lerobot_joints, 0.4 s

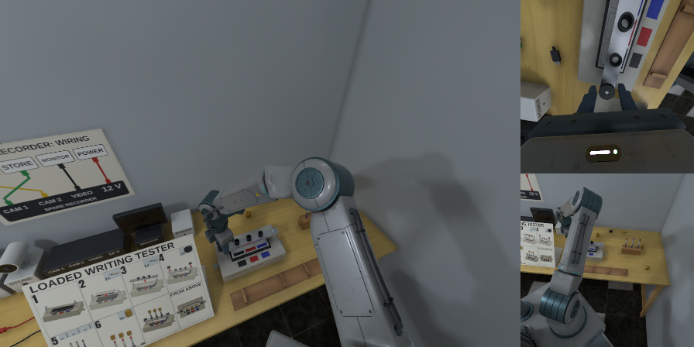R joints -30 55 42 93 135 -51 118, 355 477 872, 0 0 -100, -46 -89 -1, 40. Torso joints 549. Base. Camera 3 183 1571, 72 29 -63, 38 -93 0
{"j1.pos": -30.4, "j2.pos": 54.7, "j3.pos": 42.2, "j4.pos": 92.7, "j5.pos": 134.7, "j6.pos": -50.6, "j7.pos": 117.9, "grip.pos": 36, "t1.pos": 548.6, "forward.pos": 0.0, "left.pos": 0.0, "turn_left.pos": 0.0}

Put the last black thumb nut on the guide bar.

{"j1.pos": -27.6, "j2.pos": 56.8, "j3.pos": 47.3, "j4.pos": 92.6, "j5.pos": 130.0, "j6.pos": -53.4, "j7.pos": 95.0, "grip.pos": 36, "t1.pos": 548.6, "forward.pos": 0.0, "left.pos": 0.0, "turn_left.pos": 0.0}
